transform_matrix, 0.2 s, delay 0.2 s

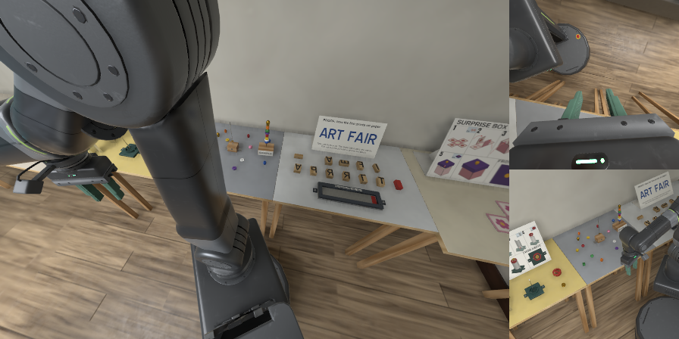R 262 262 333, -9 3 -100, 26 97 0, 44. Base. Camera -99 -26 733, 59 -22 -77, -35 -94 0
matrix: -0.962 0.258 -0.086 0.262 0.257 0.966 0.026 0.262 0.090 0.003 -0.996 0.333; gripper: 0.044
base: 0.000 0.000 0.000

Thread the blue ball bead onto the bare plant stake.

matrix: -0.894 0.426 -0.136 0.274 0.421 0.905 0.065 0.164 0.151 0.001 -0.989 0.314
